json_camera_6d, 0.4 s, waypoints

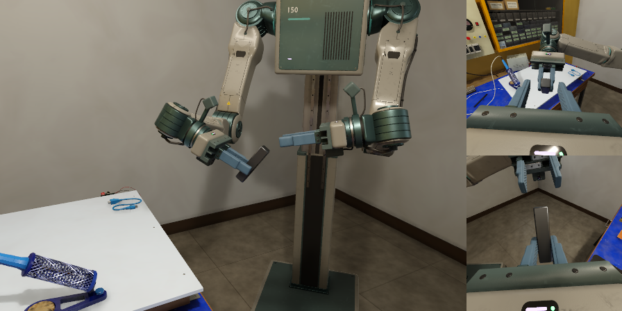R 32 26 838, 83 52 -18, -31 18 -93, 22. L 116 -33 797, -95 12 28, 26 -14 96, 50. Camera 524, -1 -96 -29
{"right": {"position": [0.032, 0.026, 0.838], "rotation": [0.458, -0.833, -0.310, -0.311, 0.176, -0.934], "gripper": 0.022}, "left": {"position": [0.116, -0.033, 0.797], "rotation": [-0.151, -0.983, -0.106, 0.258, -0.143, 0.955], "gripper": 0.050}}

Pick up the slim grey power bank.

{"right": {"position": [0.085, -0.006, 0.810], "rotation": [0.423, -0.873, -0.244, -0.253, 0.145, -0.957], "gripper": 0.000}, "left": {"position": [0.116, -0.033, 0.798], "rotation": [-0.151, -0.983, -0.106, 0.258, -0.143, 0.955], "gripper": 0.050}}
